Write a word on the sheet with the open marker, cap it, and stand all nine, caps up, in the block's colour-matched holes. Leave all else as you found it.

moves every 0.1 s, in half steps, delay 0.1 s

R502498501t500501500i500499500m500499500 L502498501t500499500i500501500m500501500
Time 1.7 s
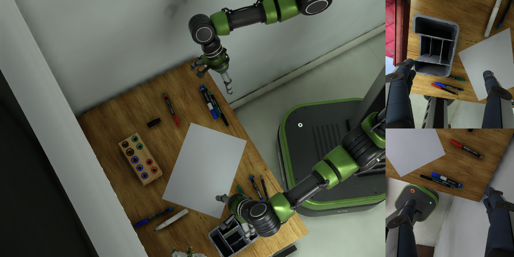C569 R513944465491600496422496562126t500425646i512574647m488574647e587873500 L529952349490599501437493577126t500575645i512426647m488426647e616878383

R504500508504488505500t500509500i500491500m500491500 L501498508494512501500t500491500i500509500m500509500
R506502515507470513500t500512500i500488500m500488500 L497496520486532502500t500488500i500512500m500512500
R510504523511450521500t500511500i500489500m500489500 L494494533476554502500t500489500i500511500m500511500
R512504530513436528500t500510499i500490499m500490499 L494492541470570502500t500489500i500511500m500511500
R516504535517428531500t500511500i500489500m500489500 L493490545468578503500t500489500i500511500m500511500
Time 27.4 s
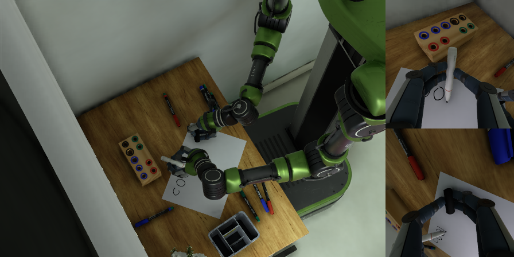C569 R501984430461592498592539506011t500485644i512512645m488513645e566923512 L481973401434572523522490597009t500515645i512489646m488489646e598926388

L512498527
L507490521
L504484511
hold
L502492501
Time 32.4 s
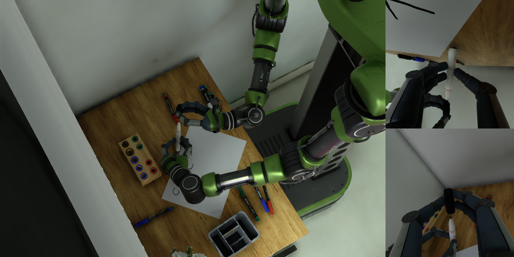C569 R487951437407516534538548579011t500485644i512513646m488514646e564923512 L484977420509550586400500510009t500515645i512489646m488489646e578922385

R502522484
R501530483
R501532483
R501528483
R501522486
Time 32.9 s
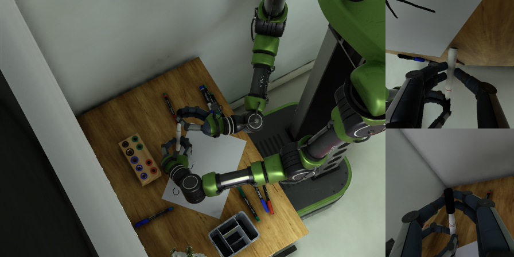C569 R487956434407515534537549579011t500485644i512513646m488514646e562924506 L485977420509550586400500510009t500515645i512489646m488489646e578922385

R500518490
R501514493
R501510496
R501506496498504499500 L503498500500496503500
R501504496500506497500 L503498500501492506500
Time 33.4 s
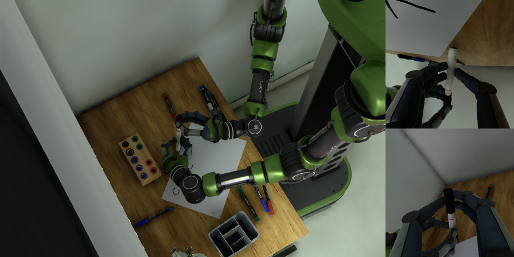C569 R487959432407515534537549579011t500485644i512513646m488514646e562925504 L485977420509551586400500510009t500515645i512489646m488489646e578922385

R499504494499510494500 L504498501502490507500
R502506494501512493500 L503498502502488507500
R501506493499512492500 L503496502501488508500
R501506493499512492500 L503496502501488508500
R501506493498512493500m500483493 L505494504502488507500t500480491i500516493m500515493
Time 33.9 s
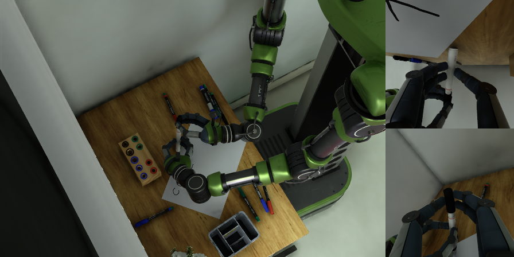C569 R487960431411518542545547576011t500485644i512513646m488515647e561925499 L485977420499551586400495502009t500515645i512489645m488489646e585924386

R499508494498510493500 L504494505502490507500
R501508493498510493500 L504496505502490507500
R499506494498510493500 L503498502501490506500
R501504496499510494500 L504500501501490506500
R501504496499510494500 L503498502501490506500
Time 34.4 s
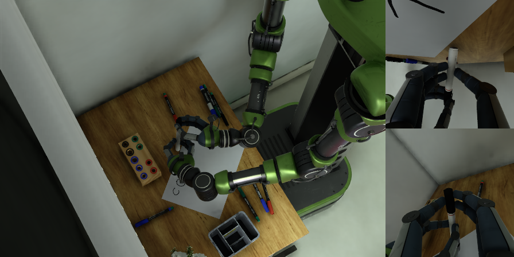C569 R487962430416523548553546571011t500485644i512513646m488515647e560926494 L485977420490550586401491494009t500516645i512489645m488489646e590925387

hold
hold
hold
Lt500484493i500511495m500511495
Lt500495498i500504499m500504499
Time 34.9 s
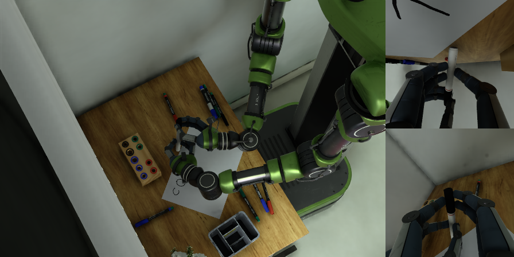C569 R487962430418525552557545569011t500485644i512513646m488515647e559926492 L485977420486549586401488490009t500516645i512489645m488489646e591925388

Lt500501500i500499500m500499500
Lt500502500i500498500m500498500
Lt500503500i500497500m500497500
Lt500504500i500496500m500496500
Lt500512500i500487500m500486500
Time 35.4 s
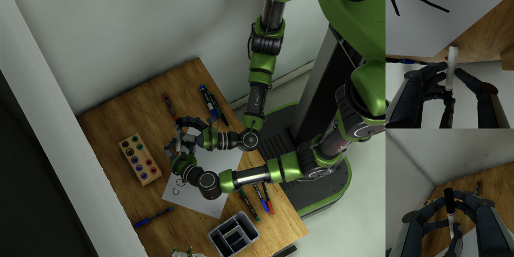C569 R487962430418525552557545569011t500485644i512513646m488515647e559926492 L485976420486549586401488490015t500519646i512486646m488486646e591925388

L501500498t500518500i500479501m500479501
Lt500522500i500475501m500475501
Li500481500m500482500
Rt500518492m500483492 Li500489500
hold
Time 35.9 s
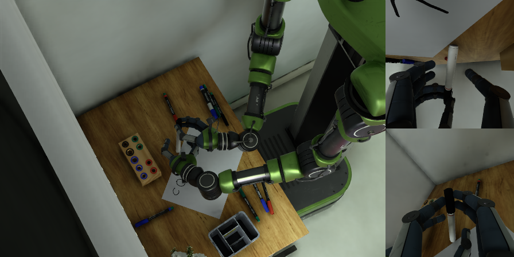C569 R487962430418525551557545569011t500485644i512513646m488514646e559926492 L485977420486549586401488490062t500541646i512462647m488462647e591925388

Lm500498500
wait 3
L503498500
L504496495
L504492488
L506484477
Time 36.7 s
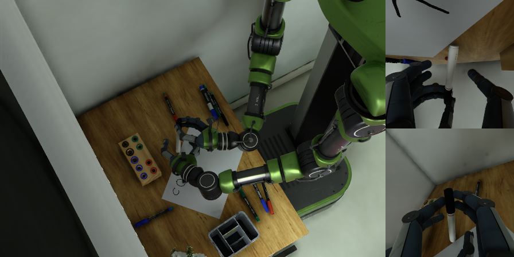C569 R487962430418525551557545569011t500485644i512513646m488514646e559926492 L485976419486549586401488490069t500544646i512458647m488457647e592925388

L506478467
L495470464
L485464468
L469452468
R500498500 L461444465
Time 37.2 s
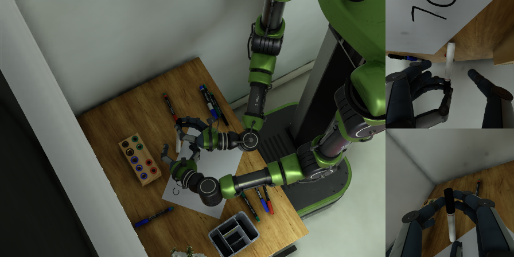C569 R487962430418525551557545569011t500485644i512513646m488514646e559926492 L484971413486549586401488490069t500544646i512458647m488457647e590925386

R500494497507500498500 L455436460
R500488490517500498500 L452434457
R500486477530500498500 L452432457
R498486463540500498500 L454434459499502502500
R496488454546500496500 L461436469487514510500
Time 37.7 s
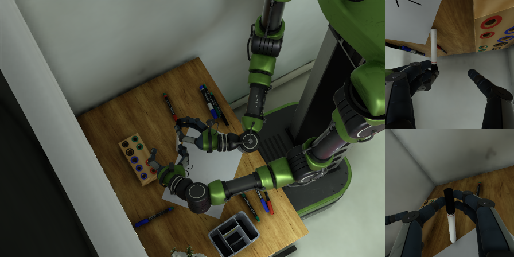C569 R487961427418520554557536574011t500485644i512513646m488514646e558926488 L474957404486549586401488490069t500544646i512458647m488457647e580923382

R497490449549500495500 L470438487474528518500
R497494452546500496500 L483442509459544526500
R499498459542500495500 L495448529453556532500
R498500470531500496500 L507456546450562535500
R499500482520500498500 L518462555452566536500
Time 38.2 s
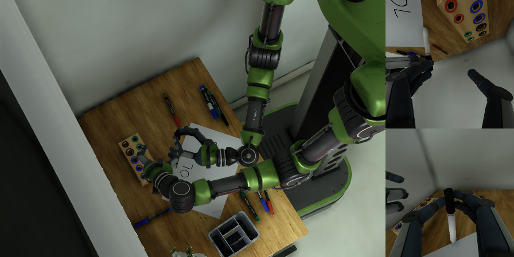C569 R486959417419503558558507581011t500485644i512513646m488514646e556925476 L469946403498567574406474522069t500544646i512458647m488457647e569919381

R500500490 L526468561453568534500
R502500497503500500500 L531474565455570536500
L537482567456570534500
L540488566456570534500
L541494565457570532500
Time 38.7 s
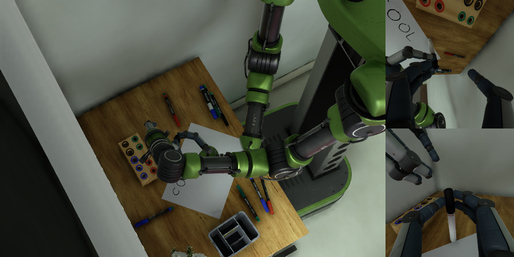C569 R485959415419500558558501581011t500485644i512513646m488514646e556924474 L475940416508590543439470574069t500544646i512458647m488457647e565917387

L537500560458570531500
L533510549463564527500
L527520537469554524500
L518532522479536514500
L510534510489518507500
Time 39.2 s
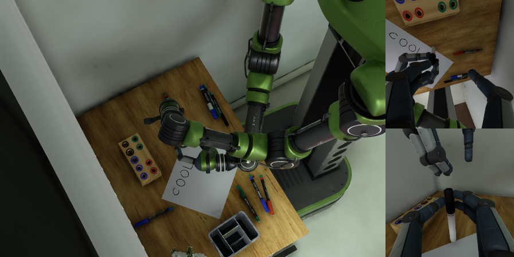C569 R485959415419500558558502581011t500485644i512513646m488514646e556924474 L482942425501599515483485597069t500544646i512458647m488457647e565918393

L503526502
hold
hold
hold
L502502501
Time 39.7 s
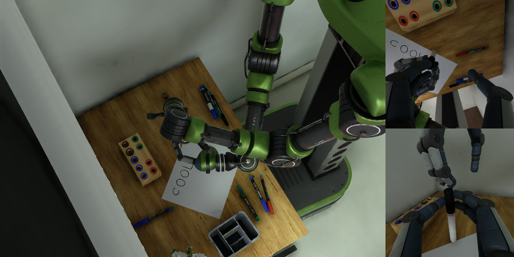C569 R485959415419500558558502581011t500485644i512513646m488514646e556924474 L483947426499599511491489599069t500544646i512458647m488457647e567918394

R502500501 L502504501500498500500
L502510501
L502514501
L502518501
L502522501
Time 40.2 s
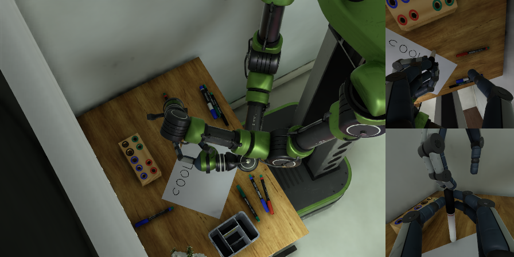C569 R485959415419500558558502581011t500485644i512513646m488514646e556924474 L483948426499599510491490599069t500544646i512458647m488458646e567918394

Rt500518493i500483492m500484493 L502528501
L502532501
Lm500498503
L502528501i500499500
Lm500497504
